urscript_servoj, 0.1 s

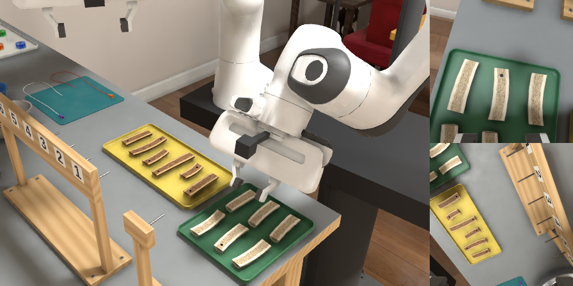R joints 129 -66 -71 96 -63 100 -184, 633 -196 363, 5 5 -100, 85 -53 2, 80. L joints 0 19 38 131 -91 29 -58, 515 14 97, 60 -2 -80, 9 -99 9, 35. Camera 1029 367 609, -63 -53 -56, -64 76 0
servoj([2.2563, -1.1451, -1.2326, 1.6826, -1.1063, 1.7526, -3.2180]) # right
rq_move(0) # right
servoj([0.0037, 0.3330, 0.6557, 2.2804, -1.5921, 0.5125, -1.0154]) # left
rq_move(144) # left

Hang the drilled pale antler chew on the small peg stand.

servoj([0.0160, 0.3471, 0.6415, 2.2752, -1.6585, 0.5180, -1.0967]) # left
